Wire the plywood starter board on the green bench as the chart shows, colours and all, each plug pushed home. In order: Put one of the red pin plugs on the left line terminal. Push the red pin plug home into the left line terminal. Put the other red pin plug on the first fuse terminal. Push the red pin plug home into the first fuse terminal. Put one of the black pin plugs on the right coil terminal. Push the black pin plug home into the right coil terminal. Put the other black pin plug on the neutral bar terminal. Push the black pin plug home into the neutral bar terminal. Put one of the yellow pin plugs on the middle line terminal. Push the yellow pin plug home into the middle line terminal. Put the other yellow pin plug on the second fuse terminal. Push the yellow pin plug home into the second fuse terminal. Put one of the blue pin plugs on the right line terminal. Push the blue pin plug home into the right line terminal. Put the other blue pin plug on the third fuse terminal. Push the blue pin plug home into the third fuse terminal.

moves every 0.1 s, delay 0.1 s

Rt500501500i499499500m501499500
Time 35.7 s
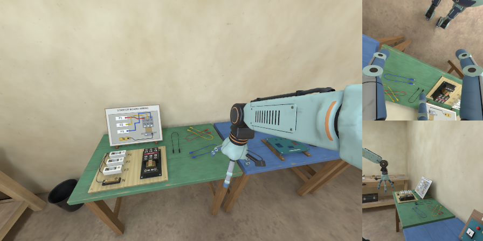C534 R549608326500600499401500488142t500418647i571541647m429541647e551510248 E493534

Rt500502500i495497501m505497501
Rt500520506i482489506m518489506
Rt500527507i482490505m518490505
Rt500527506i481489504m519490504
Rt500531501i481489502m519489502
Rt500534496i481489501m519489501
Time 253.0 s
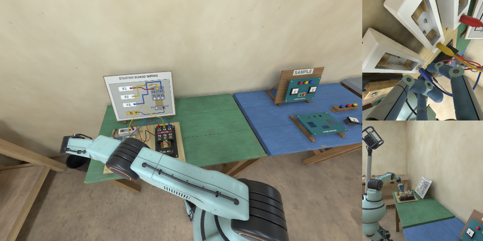C553 R426660324569567528561426527031t500528600i519509643m481508642e461589283 E480553

Ri495499502m506499502
Ri496499501m504499502
Ri498499501
Ri499500501
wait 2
R499496500
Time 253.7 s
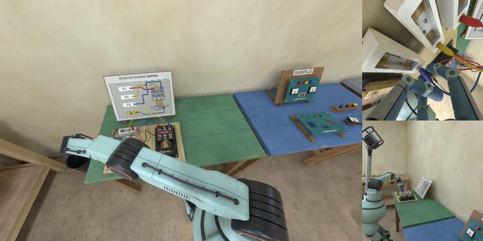C553 R426660324569567528561426527026t500529602i515509647m485508646e461589283 E480553

R499491499
R499489499
R499490499
hold
hold
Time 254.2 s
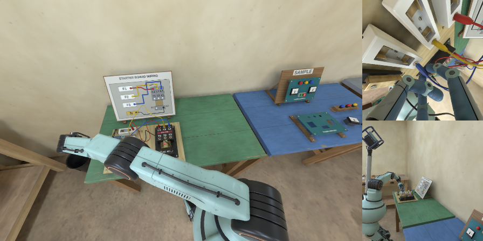C553 R425656324568567528561426527026t500529602i515509647m485508646e462586282 E480553

hold
hold
hold
Ri492495500m509496500
Ri484491491m516491491
Ri484491491m516491491
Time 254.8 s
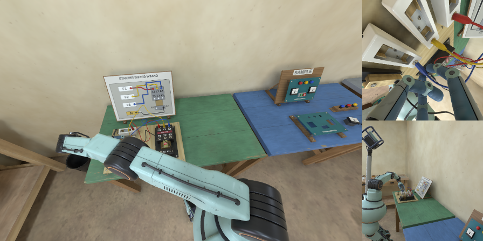C553 R425656324569567528561426527025t500529602i514508647m486508646e462587282 E480553

Ri484491490m516491490
Ri483494490m517494490
Ri482496490m518496490
hold
Rt500499498
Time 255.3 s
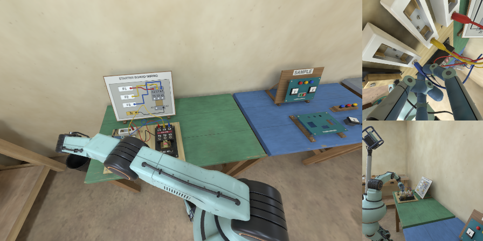C553 R426655324569567528561426527017t500528601i510503645m490502644e461586282 E480553

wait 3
R500504500
R500506501
R500508501
R500510500
R500511500
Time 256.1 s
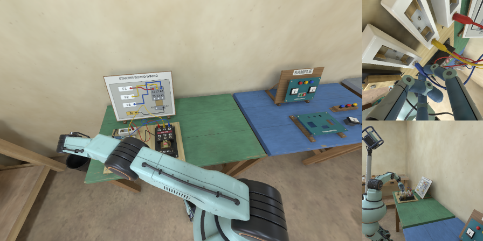C553 R425657324569567528561426527018t500527600i511506645m490505645e461588283 E480553

R499511500
hold
hold
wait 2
R500505501
R500503501
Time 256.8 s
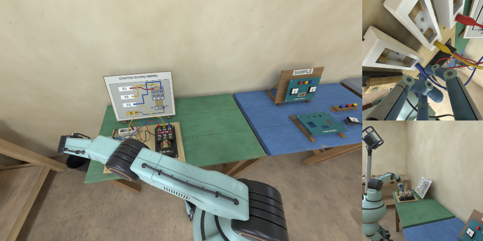C553 R425658324569567528561426527019t500528600i510507645m490506645e461589282 E480553

R500501500
R500500500
R500498500
R500497500
hold
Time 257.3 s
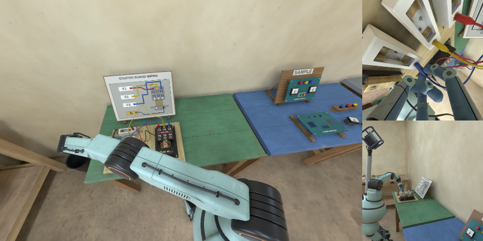C553 R426657324569567528561426527016t500527600i510504645m491503644e461588282 E480553

hold
hold
Ri507504499m493504499
hold
Rt500501501i507505499m493505499
Rt500501502i507505501m491506501
